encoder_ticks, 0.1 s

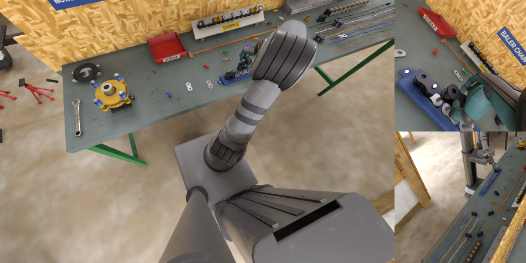R joints 52 19 2 101 43 43 -79, 424 -293 74, 1 1 -100, 100 2 1, 9, tips 15 23 90, 15 54 92, 6 37 53. Torso joints 513. Base. Camera -9 137 579, 34 -14 -93, -37 -93 0
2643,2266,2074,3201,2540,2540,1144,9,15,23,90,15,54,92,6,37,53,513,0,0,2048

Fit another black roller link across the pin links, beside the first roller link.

2657,2269,2083,3215,2576,2532,1117,0,15,30,88,16,46,89,6,37,54,513,0,0,2048
